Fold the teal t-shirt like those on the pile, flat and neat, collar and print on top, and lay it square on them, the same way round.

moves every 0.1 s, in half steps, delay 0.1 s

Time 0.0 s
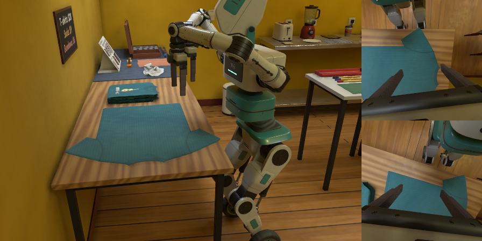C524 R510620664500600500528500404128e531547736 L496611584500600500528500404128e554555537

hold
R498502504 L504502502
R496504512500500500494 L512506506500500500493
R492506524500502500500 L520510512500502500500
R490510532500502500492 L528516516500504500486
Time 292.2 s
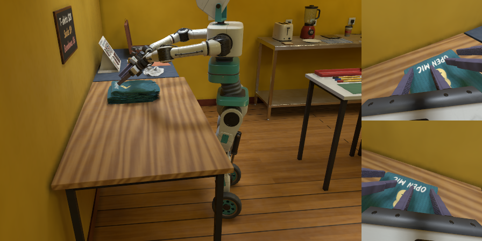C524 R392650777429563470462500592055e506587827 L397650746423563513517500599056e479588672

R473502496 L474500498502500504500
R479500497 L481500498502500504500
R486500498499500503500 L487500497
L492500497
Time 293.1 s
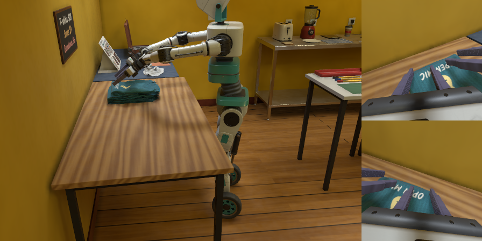C524 R385650776426560469462500592055e504591820 L389650745421560514517500599056e479589673

R502514499500502500500 L503516501
R502520499 L501520502
R500522500 L500520500
R500522500 L502522499
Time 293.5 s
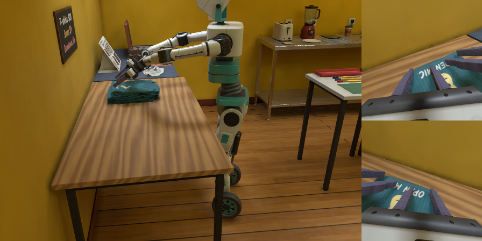C524 R385654776426561470462500593055e504593819 L390653745421560513516500599056e479591674

R500520500 L503522501498502501500
R500522500 L501522502
R498520501 L498520501e498504510
R497520499 L497522499
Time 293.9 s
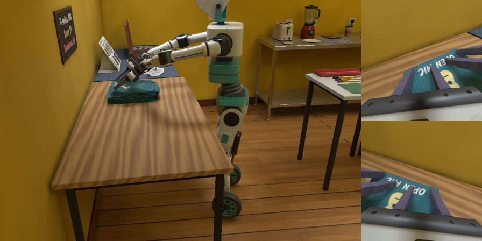C524 R385658776426560470462500593055e504596817 L390658745421560514517500599056e480594675

R496520500 L496520500
R494518501 L495518498
R496518500 L495518498
R496518500 L496518500
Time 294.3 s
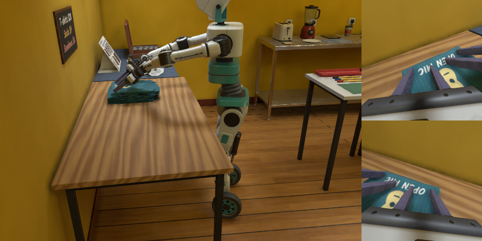C524 R384662776426560470462500593055e504600814 L389662745421560513517500599056e480595676

R496514500 L496514500
R497512499 L497510499
R497510499 L497508499
L497508499
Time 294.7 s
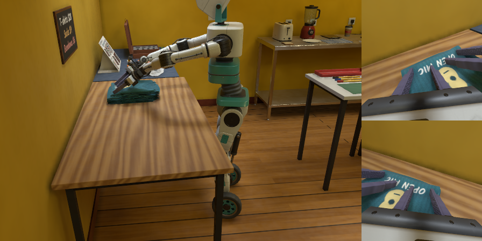C524 R383665776426560470462500593055e504602811 L388665745421560514517500598056e480597678

R497504499
R498502501
hold
hold
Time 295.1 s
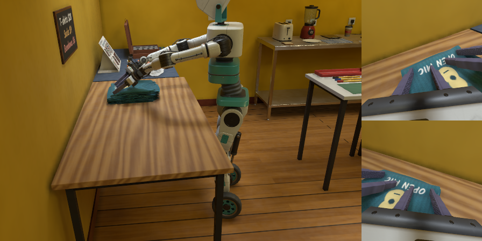C524 R383665776426560470462500593055e504603809 L388665745421560514517500598056e480598678

hold
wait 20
R500496500 L500496500
R500490500 L500490500
R500482500 L499482498501500497500
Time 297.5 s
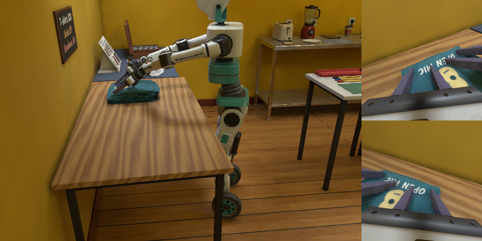C524 R383665776426560470462500593055e504603810 L388665745421560514517500598056e480597678

R500476500 L500474500
R501470502 L500468500
R503466501 L501466502
R504464500 L500466500
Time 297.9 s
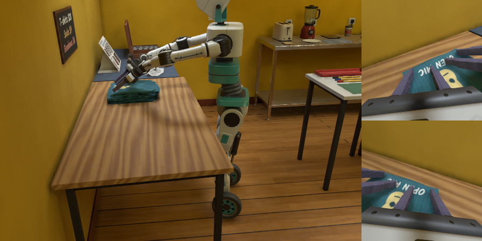C524 R383660776426560470462500593055e503599813 L388660745422561514517500598056e480594676

R505466502 L503466501499498498500
R512468501 L512468501
R521466503501500497500 L522468504501500497500
R529470503503500496500 L529470503500500496500
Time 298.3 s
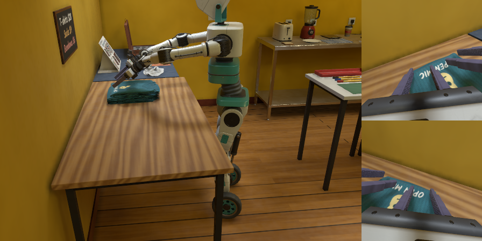C524 R385653776426560470462500593055e504593819 L389653745422561513517500599056e479590674

R535476502502500495500e510456537 L533476503e500474487
R538488503e511462535 L535486507498500496500
R537494506501500497500 L535494507500500496500
R537500506500498496500 L537498506500500496500
